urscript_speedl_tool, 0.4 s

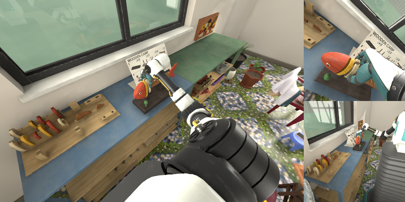R -37 535 619, -2 100 -3, -68 1 73, 34, tips 15 12 124, 15 77 125, 6 45 63, -10 43 56, -22 42 51. Base. Head -43 49. Camera 740, 0 76 65, 100 0 0

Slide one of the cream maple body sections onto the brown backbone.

speedl(in_tool([0.000, 0.002, 0.009, 0.00, 0.00, 0.00]), a=5)
rq_move(203)
set_thumb([0.000, 0.000, 0.000])
set_index([0.000, 0.000, 0.000])
set_middle([0.000, 0.000, 0.000])
set_ring([0.000, 0.000, 0.000])
set_little([0.000, 0.000, 0.000])
set_base([0.000, 0.000, 0.000])
set_head([0.00, 0.00])
